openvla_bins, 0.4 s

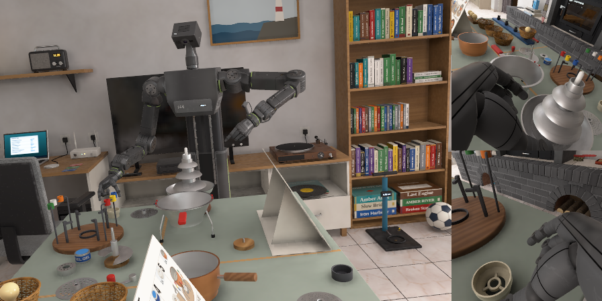R -516 205 1814, 35 81 -47, -90 15 -41, 50, tips 13 -3 104, 13 82 105, 5 37 63, -8 34 56, -18 33 50. L 12 -54 1760, -71 63 32, 23 -22 95, 38, tips 13 -5 105, 12 -74 106, 5 -36 62, -8 -34 55, -18 -33 50. Base. Camera 1348, -8 -98 -20

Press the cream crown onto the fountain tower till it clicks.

142 158 110 128 128 128 159 128 128 128 128 128 128 128 128 128 128 128 128 128 128 128 128 128 128 128 128 128 119 128 128 128 128 128 128 128 128 128 128 128 128 128 128 128 128 128 128
